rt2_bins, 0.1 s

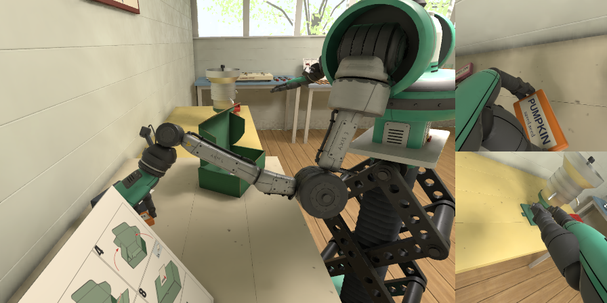R 445 -213 213, 20 -1 -98, 98 -4 20, 29, tips 55 104 74, 27 143 97, 4 153 102, -18 145 98, -40 123 85. L 348 613 98, 9 -2 -100, -17 -99 0, 82, tips 16 3 125, 23 -95 128, 6 -92 125, -10 -43 56, -22 -41 51. Base. Camera -136 802 470, 63 -67 -40, -73 -68 -1

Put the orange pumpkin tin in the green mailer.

0 128 128 128 128 128 128 179 128 128 128 128 128 128 128 128 128 128 128 128 128 128 128 138 123 127 128 128 125 79 128 128 128 128 128 128 128 128 128 128 128 128 128 128 128 126 128 131
